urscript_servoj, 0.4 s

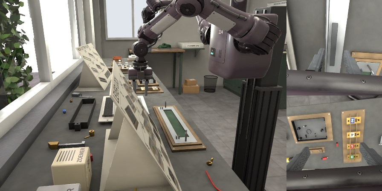R joints -5 136 11 110 -74 44 123, 409 -385 1062, 0 0 -100, 0 100 0, 110. L joints 118 2 -124 87 -59 30 -97, 497 -10 891, 0 0 -100, -100 1 0, 42. Torso joints 651. Base. Camera 592 994 1191, -10 -95 -30, -99 11 -1
servoj([-0.0819, 2.3757, 0.1926, 1.9123, -1.2984, 0.7665, 2.1404]) # right
rq_move(0) # right
servoj([2.0620, 0.0429, -2.1587, 1.5119, -1.0356, 0.5196, -1.6922]) # left
rq_move(158) # left
set_torso([0.651])
set_base([0.000, 0.000, 0.0000])

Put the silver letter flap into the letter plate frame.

servoj([2.0226, 0.0353, -2.1736, 1.4940, -1.0147, 0.4881, -1.6809]) # left
set_base([0.000, 0.000, -0.0004])
